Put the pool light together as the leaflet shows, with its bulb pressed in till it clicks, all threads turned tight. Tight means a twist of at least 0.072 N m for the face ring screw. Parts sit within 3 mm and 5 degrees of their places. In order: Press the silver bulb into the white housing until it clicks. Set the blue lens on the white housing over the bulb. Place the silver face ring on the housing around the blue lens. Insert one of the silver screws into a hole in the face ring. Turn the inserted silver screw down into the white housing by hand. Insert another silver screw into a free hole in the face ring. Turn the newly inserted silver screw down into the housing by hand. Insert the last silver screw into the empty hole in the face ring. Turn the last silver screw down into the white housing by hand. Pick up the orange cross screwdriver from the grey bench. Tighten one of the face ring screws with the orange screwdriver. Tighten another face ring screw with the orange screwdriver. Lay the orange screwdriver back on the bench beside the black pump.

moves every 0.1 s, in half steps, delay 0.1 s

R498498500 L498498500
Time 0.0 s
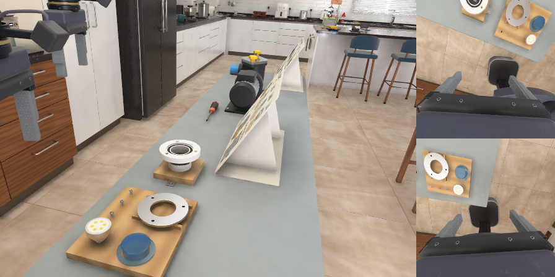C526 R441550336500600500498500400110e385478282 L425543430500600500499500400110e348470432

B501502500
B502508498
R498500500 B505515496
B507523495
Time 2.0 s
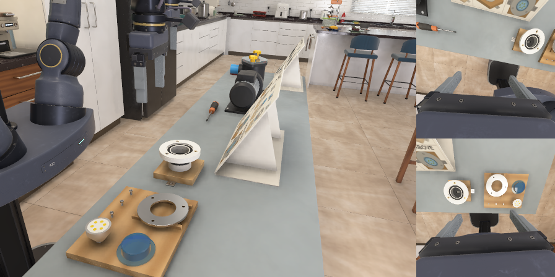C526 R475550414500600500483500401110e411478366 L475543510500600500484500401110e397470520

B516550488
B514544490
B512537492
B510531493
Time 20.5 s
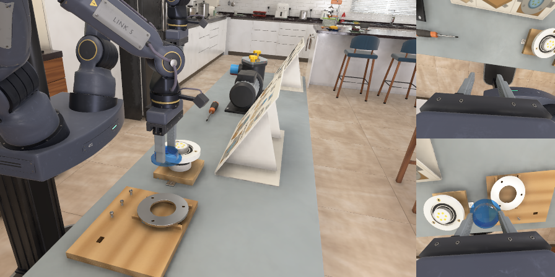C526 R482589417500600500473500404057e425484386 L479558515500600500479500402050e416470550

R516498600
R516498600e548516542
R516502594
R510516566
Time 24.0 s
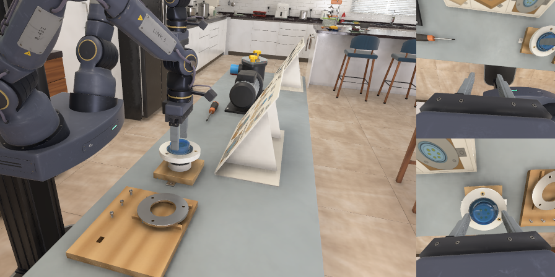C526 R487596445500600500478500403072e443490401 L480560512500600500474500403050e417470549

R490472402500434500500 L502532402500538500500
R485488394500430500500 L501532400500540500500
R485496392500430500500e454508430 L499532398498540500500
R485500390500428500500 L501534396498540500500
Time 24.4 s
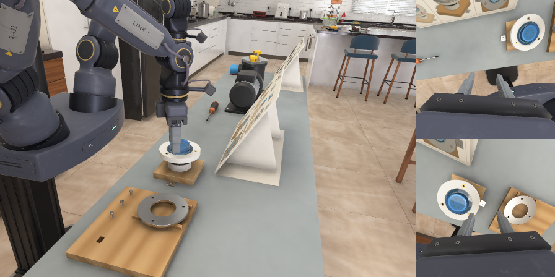C526 R485590427500600500521500402050e433488388 L480566492500600501450500414050e432471542

R487500390500428500500 L502534398498538498500
R487498392500430500500 L502532402500538498500
R485502394498430500500 L502532400500540500500
R485508394498428500500 L502532400498540500500
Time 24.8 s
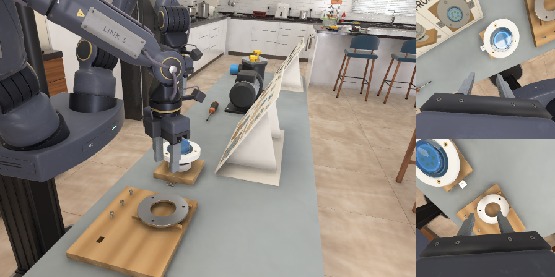C526 R482590400500600501572500431050e422490375 L481575467500600501424500435050e448475529

R488526398500424500500 L502534400498540500500
R490548410500426500500e486544448 L502532402498540500500
R492562432498440500500 L504532402498538498500
R494564460498464498500 L504532402498538498500
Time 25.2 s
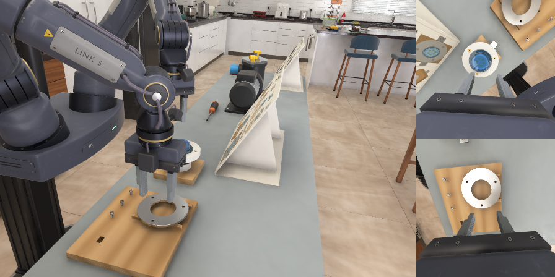C526 R480598379500600501597501478050e416495365 L482582445499600500408500460050e460483512

R496550482498482500500 L502536402500540500500
R498522496500492500500 L502540404500540500500
L502550410498540500500
L502558420498538498500
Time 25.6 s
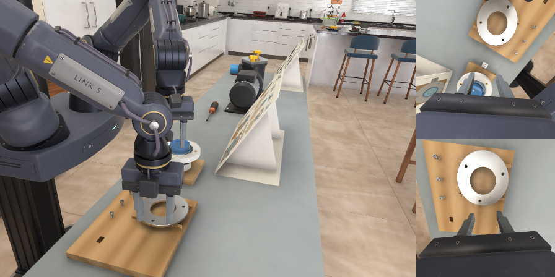C526 R480606375500600501600500491050e418502360 L483591424499600501401499489050e467495494

R498498504 L502566436498532498500
L502564462498520498500
L502546486498510500500
L500520498
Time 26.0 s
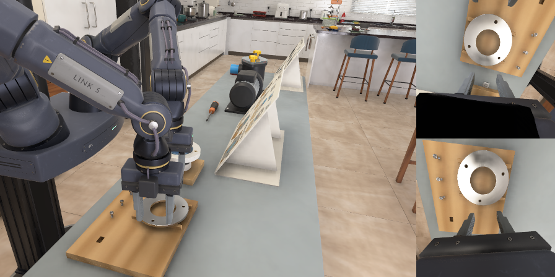C526 R480606375500600500600500491050e418502360 L483605412500600501400500509050e470508480

hold
hold
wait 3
R500498504 L500498504
hold
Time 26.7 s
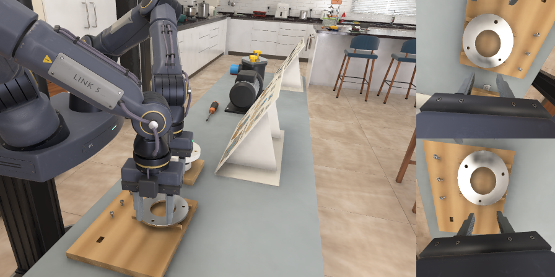C526 R480606375500600500600500491050e418502360 L483606412500600500400500510050e470509479

hold
L498498504
hold
R498500504 L498500502
R498516504 L498516500
R498534504 L498534500
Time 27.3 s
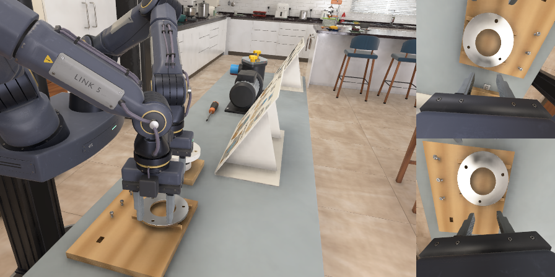C526 R480606376500600500600500491050e418502360 L483606412500600500400500510050e470509480

R498538506 L498538498
R498532508 L498532498e510526490
R498516506 L498518500
R500504504
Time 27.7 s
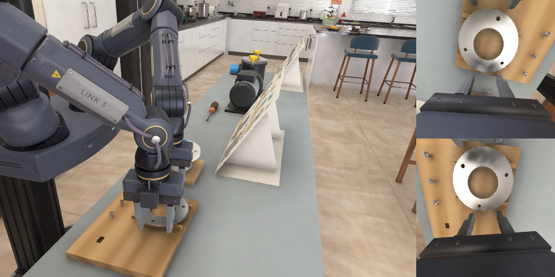C526 R480614376500600501600500491050e421505359 L483613411500600500400500510050e472514477

hold
hold
R500496504 L500498498
R500496508 L498498494
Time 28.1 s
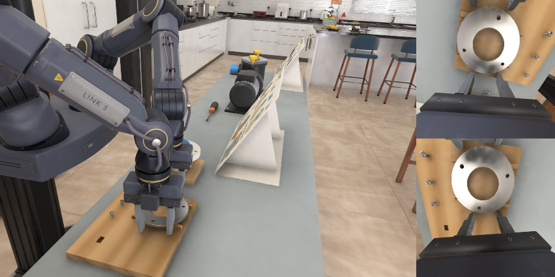C526 R480615377500600500600500491050e422506359 L483614411500600500400500510050e472514477

R500498512 L496500492
R498498512 L496500494
R498498508 L498498496
R498498508500500500500 L498498496
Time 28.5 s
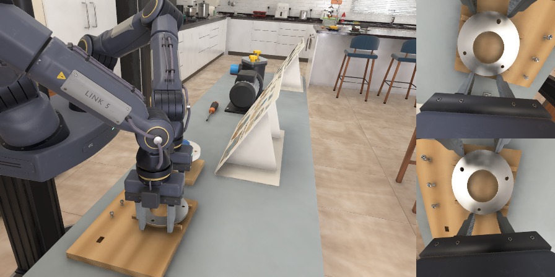C526 R480614378500600500600500490050e422505360 L483614410500600501400500510050e472515476

hold
hold
R500482508 L498480498
R500464512502500500500 L498462500
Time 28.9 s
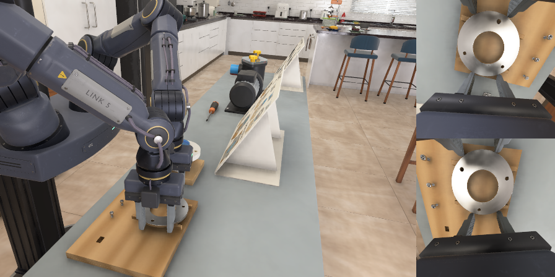C526 R480614378500600499600500490050e423505360 L483614410500600501400500510050e472515476

R498454522502504500500 L500452510498504498500
R496452534502508500500 L504452522498508500500
R498446548502512500500e490474516 L508446534498512500500
R498440558502516500500 L512438544498516500500
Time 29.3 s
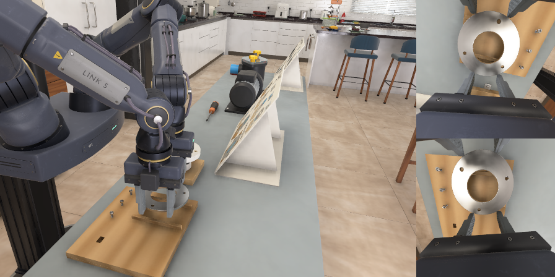C526 R480605382500600499599500486050e420500363 L484605414500600501401500514050e471510480

R496442566502516500500 L512440550498518500500
R496446572502516498500 L512446556498518500500
R498456578502516498500 L514456562498518500500
R500468584502516500500 L514466568498516500500
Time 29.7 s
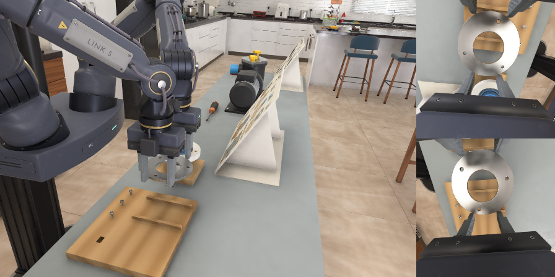C526 R479593394500600499596499474050e418493368 L488593425500600501404500526050e472501492

R500480588502516500500 L514480572498516502500
R500488592502516500500 L514488574498518502500
R500494592502516500500 L512494574498518500500
R500498592504516500500 L512496574498516500500
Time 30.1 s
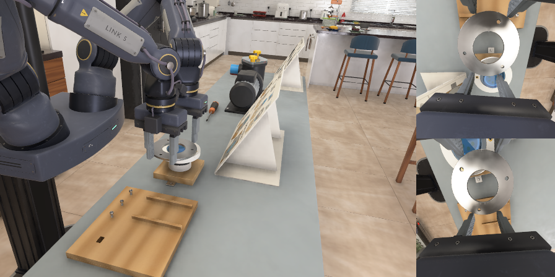C526 R479590409500600499593500463050e423490375 L491590439500600501407499537050e472496506

R500498592504516500500e542508528 L512498574498516500500e500492566
R502500588502516500500e544510530 L512500570498516500500
R502512572502512498500 L508512556498514500500
R500522550502508498500 L502522536498510500500
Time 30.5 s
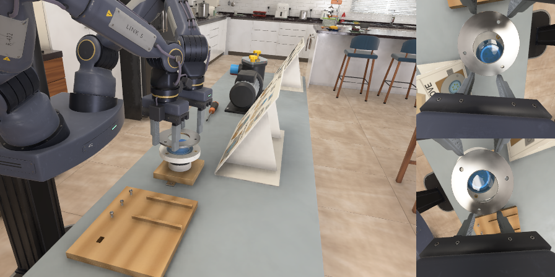C526 R479591429499600499587500451050e431490382 L495590457500600500412500548050e472493520

R500518528 L498518514
hold
hold
hold
R502504504 L496504494
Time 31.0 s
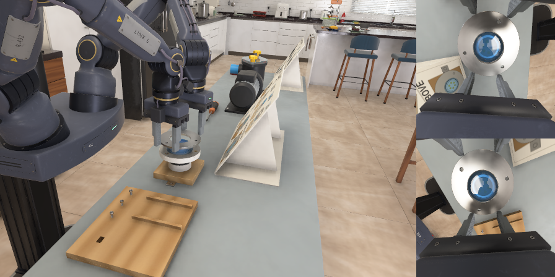C526 R479594433499600499586500449050e436492385 L496594461500600500414500551050e472494523

R502512504 L496512494
R502516504 L496516494
R500514506502502498500 L496516494
R500514506 L496514496
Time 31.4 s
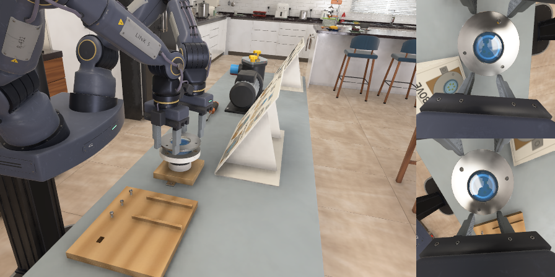C526 R479596433500600499586500449050e437493385 L496596461500600500414500551050e473495522

R500514506 L494514496
R502514506 L494514496
R502512504 L496512496
R502506504 L496506494
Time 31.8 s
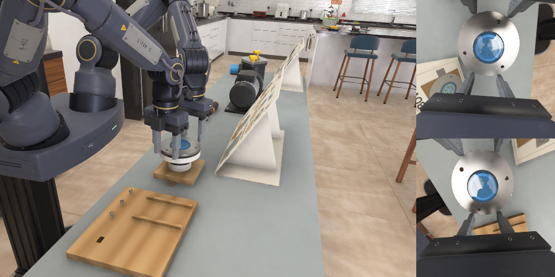C526 R479600433500600499586500449050e439494385 L496600461500600500414500551050e474496521

R500502506502500500500 L494502496
hold
hold
R498498500 L498498500
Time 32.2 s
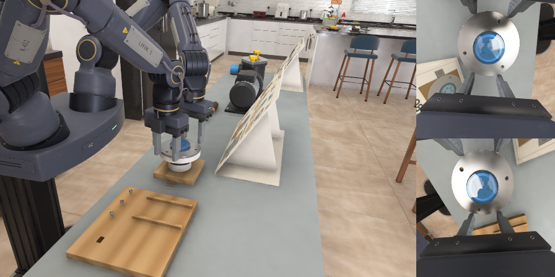C526 R479601433499600499586500449050e440495385 L496601461501600500414500551050e475497521

R496496494 L502496506
R492490488 L506490512
R488488486 L506488516
R490492490 L504490512
